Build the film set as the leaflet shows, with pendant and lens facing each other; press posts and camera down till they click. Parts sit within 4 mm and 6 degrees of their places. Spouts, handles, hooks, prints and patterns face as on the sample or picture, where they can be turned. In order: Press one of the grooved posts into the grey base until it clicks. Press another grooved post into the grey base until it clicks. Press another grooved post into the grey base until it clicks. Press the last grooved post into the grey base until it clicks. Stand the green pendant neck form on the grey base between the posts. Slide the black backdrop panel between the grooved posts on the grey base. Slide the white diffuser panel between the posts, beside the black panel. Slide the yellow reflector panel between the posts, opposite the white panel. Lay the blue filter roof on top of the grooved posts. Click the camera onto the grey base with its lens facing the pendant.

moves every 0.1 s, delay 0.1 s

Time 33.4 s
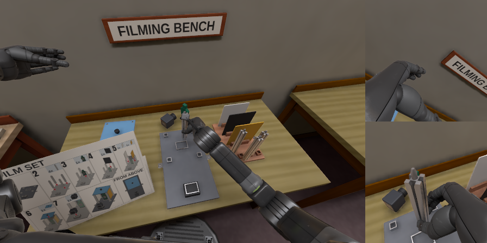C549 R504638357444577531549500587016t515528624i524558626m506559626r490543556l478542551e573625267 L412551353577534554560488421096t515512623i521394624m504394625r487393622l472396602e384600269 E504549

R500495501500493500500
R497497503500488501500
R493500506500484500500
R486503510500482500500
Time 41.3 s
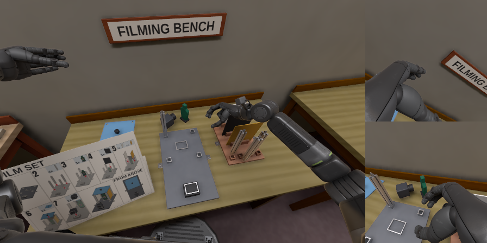C549 R538622357437577490483499599046t515516624i524577626m506577625r490540566l479539559e614596270 L411551353577534554560488421096t515512623i521394624m504394625r487393622l472396602e383601268 E504549

R552478491
R552479492
R553480493
R554484493
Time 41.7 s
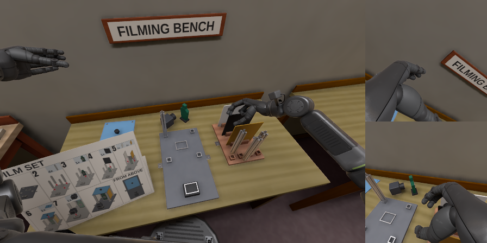C549 R557614354437577490483499599046t515516624i524577626m506577625r490540566l479539559e621591263 L411551353577534554560488421096t515512623i521394624m504394625r487393622l472396602e383601269 E504549

R554490492e515484484
R555500491499499500500
R553510490
R548522489
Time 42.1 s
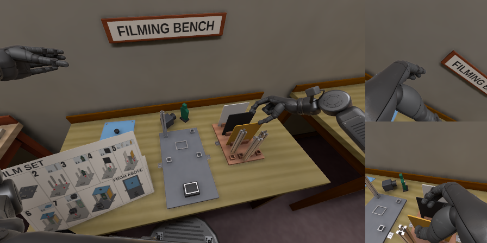C549 R582611350437576489482500598046t515516624i524577626m506577625r490540566l479539559e628584255 L411550353577534554560488421096t515512623i521394624m504394625r487393622l472396602e383600269 E504549

R541533488
R532542488
R522548487
R506551488
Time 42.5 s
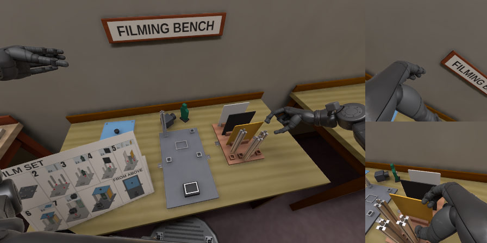C549 R598625345436576488482500598046t515516624i524577626m506577625r490540566l479539559e627588250 L411550353577534554560488421096t515512623i521394624m504394625r487393622l472396602e383600269 E504549

R494551489
R487541492
R486528495e495509497
R490513498
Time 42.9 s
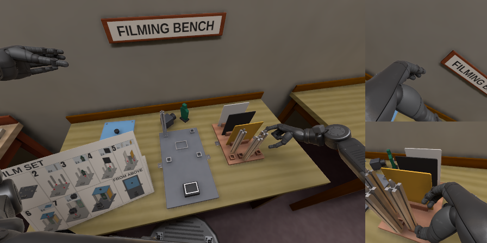C549 R596644341436576488482500598046t515516624i524577626m506577625r490540566l479539559e624595248 L411550353577534554560488421096t515512623i521394624m504394625r487393622l472396602e383600269 E504549

hold
hold
hold
hold
hold
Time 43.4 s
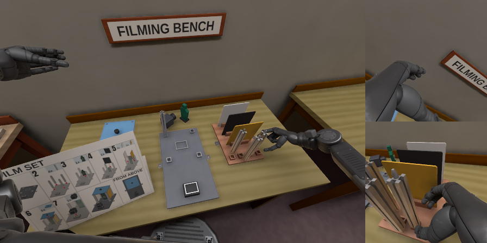C549 R594647341437576488482500598046t515516624i524577626m506577625r490540566l479539559e624595248 L411551353577534554560488421096t515512623i521394624m504394625r487393622l472396602e383601269 E504549

hold
R499499501
hold
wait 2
R496505498t500505500i500495500m500495500
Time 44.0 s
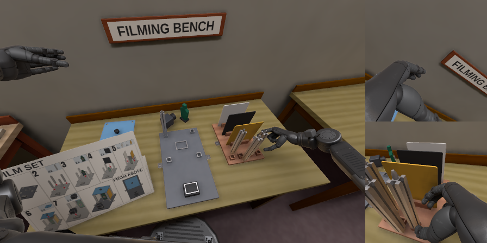C549 R594647341437576488482500598046t515516624i524577626m506577625r490540566l479539559e624595248 L411551353577534554560488421096t515512623i521394624m504394625r487393622l472396602e383601269 E504549

R491510497
R487515497t500505500i500494500m500495500
R485516497t500504500i500494500m500495500
R486516497t500504500i500494500m500495500
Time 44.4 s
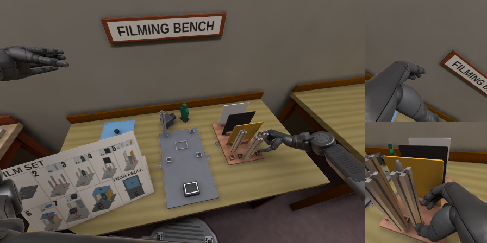C549 R589653340437576488482500598035t515521624i524570626m506571625r490540566l479539559e622598248 L411551353577534554560488421096t515512623i521394624m504394625r487393622l472396602e383601269 E504549

R489512498t500504500i500494500m500495500
R494507499t500504500i500494500m500495500
Rt500504500i500494500m500495500
Rt500504500i500494500m500495500
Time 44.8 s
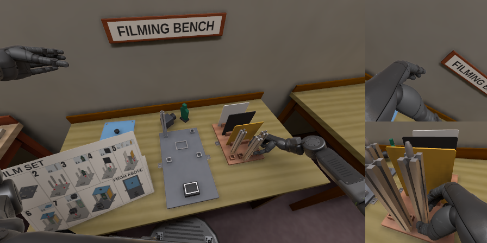C549 R586656340437576488482500598023t515526624i524563626m506565625r490540566l479539559e621600248 L411551353577534554560488421096t515512623i521394624m504394625r487393622l472396602e383601269 E504549

Rt500505500i500494500m500495500
Rt500505500i500494500m500495500
Rt500499500i499499499m500495500
R500499499t500504499i499496499m500499499
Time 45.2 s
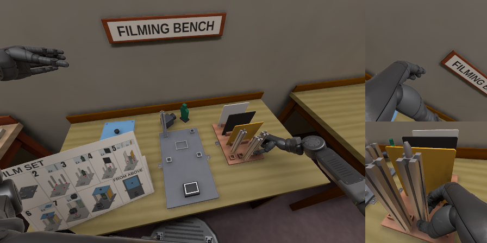C549 R586656340437576488482500598018t515528625i525560627m506561626r490540566l479539559e621600248 L411551353577534554560488421096t515512623i521394624m504394625r487393622l472396602e383601269 E504549

Rt501510497i499495498m500498498r500501498l500500499
Rt501516496i499493498m500497498r500500497l500500497
Rm500495498l501500497
Ri498492498m500494498r500500497
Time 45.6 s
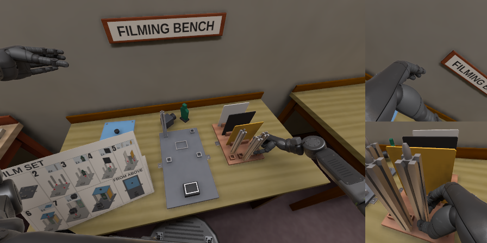C549 R586656340437577488482500598016t514529624i524559626m506561625r490540564l479539558e621600248 L411551353577534554560488421096t515512623i521394624m504394625r487393622l472396602e383601269 E504549

R500498500t502513497r500500497l501501497
R500494500i498492497
R500488500r500500497
R500480500r500500497l500500498
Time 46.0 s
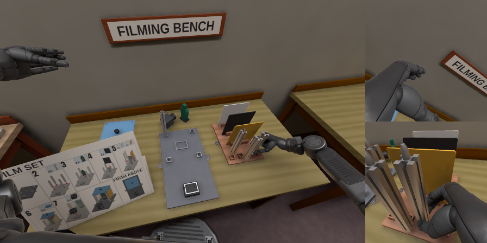C549 R586654340437577488482500598016t514528625i524559626m507560625r490540560l479540554e622599247 L411551353577534554560488421096t515512623i521394624m504394625r487393622l472396602e383601269 E504549

R500474500
R500477500r500501498l500500498
R500484499
R500491499
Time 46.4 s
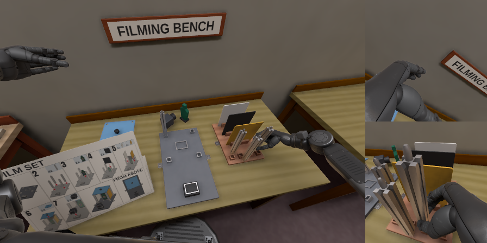C549 R586646340437577488482500598016t514528625i524559626m507560625r491540558l479540552e624596246 L411551353577534554560488421096t515512623i521394624m504394625r487393622l472396602e383601269 E504549

Ri499493498r499501499l500501499
hold
R500499500
R500497500t503514496r500501499l500501499
